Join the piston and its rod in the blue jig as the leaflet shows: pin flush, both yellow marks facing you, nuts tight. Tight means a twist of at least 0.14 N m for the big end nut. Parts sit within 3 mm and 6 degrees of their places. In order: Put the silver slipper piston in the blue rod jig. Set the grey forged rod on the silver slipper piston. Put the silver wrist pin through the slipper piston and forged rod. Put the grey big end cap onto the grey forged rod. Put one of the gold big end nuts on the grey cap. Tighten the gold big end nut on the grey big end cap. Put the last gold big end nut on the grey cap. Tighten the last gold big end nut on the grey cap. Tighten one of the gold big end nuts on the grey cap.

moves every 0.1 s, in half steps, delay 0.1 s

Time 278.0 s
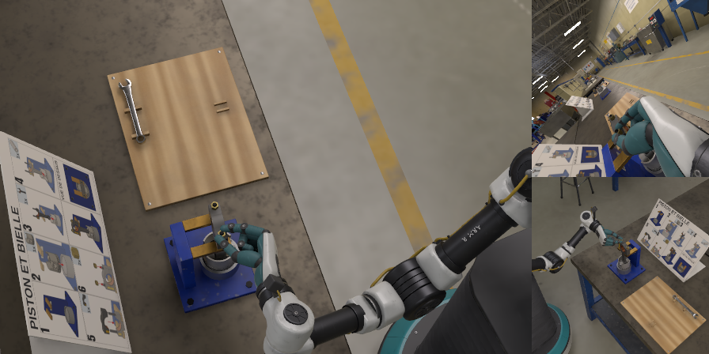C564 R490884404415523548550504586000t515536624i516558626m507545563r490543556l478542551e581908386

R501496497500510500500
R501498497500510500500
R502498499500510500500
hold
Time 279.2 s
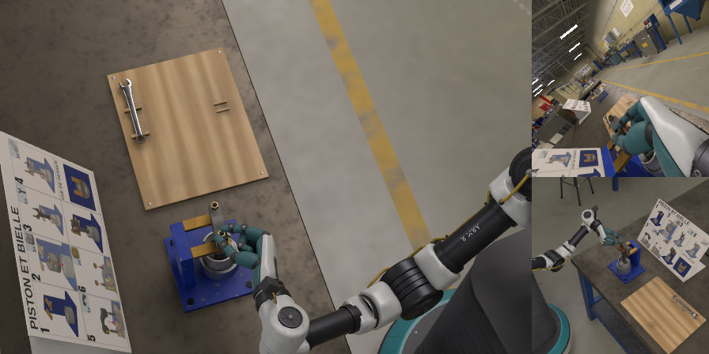C564 R490884404414524546548505587000t515537624i516558626m507545563r490543556l478542551e581908386

R503496503500484500500
R503496503500484500500
R505496502500482500500
R505498502500482500500
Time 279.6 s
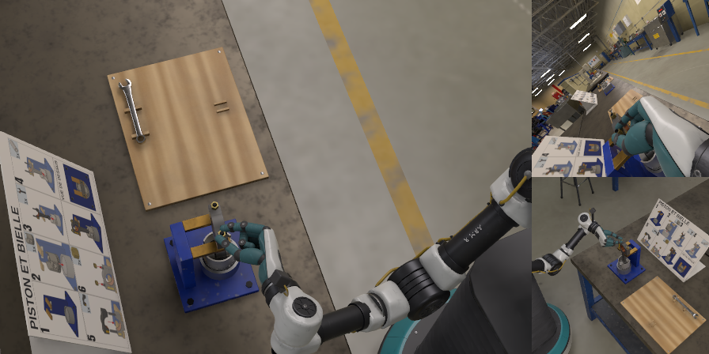C564 R490884404410524536538505592000t515536624i516558626m507545563r490543556l478542551e586913388

R503496503501484502500
R503496503501484502500
R505496502500484500500
R505496502500486500500
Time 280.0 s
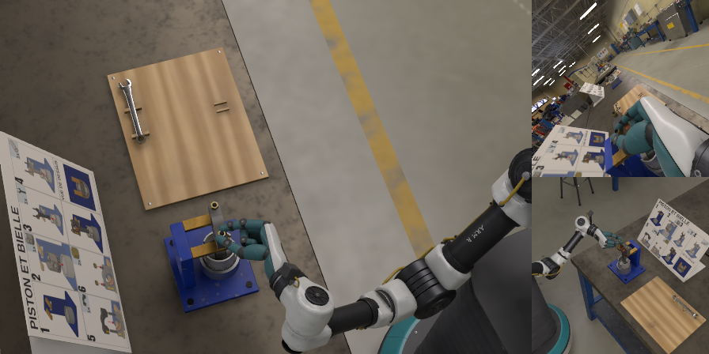C564 R490884404406524524526505597000t516536624i516557625m507545563r490543556l478542551e589916389

R504496500500490500500
R504496500501494502500
hold
hold
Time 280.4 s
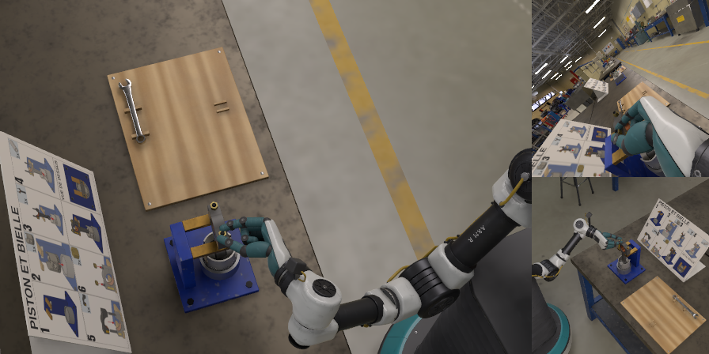C564 R490884404405523521522504597000t516536624i516557625m507545563r490543556l478542551e591918390

R502496499500500500500
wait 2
R499496498t503526490i505475488
R499494498t501509497i501491497
Rt500499500i500501500
R502494499t501497500i500503500
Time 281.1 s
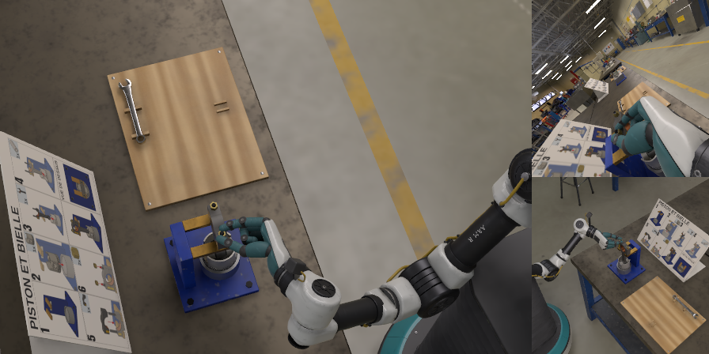C564 R490884404405524521522504597002t515534625i516558626m507545563r490543556l478542551e591918390

Rt501496500i500505500
Rt500495499i499506499m500498503r500499502l500498504
Ri499505500m500497505r500498506l500499503
R504496499t499499500i499502500m500499507r500499504l501498506
